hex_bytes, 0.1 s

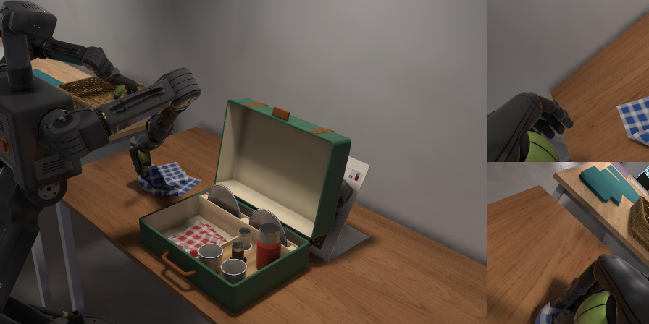R -341 944 1745, 0 100 -1, -76 1 65, 0, tips 16 34 124, 21 48 125, 3 47 125, -12 47 122, -28 49 109. L -401 777 1924, 0 100 2, -74 1 -68, 50, tips 15 -14 124, 21 -79 125, 4 -80 125, -13 -80 122, -28 -82 109. Base. Camera 1021, 0 46 89, 100 -1 0

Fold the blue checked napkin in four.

8588148797FA7F77E9FFF80080080080080080080080080080080080080080080080080080080080080079F800800800800800800800800800800800800800800800800800800
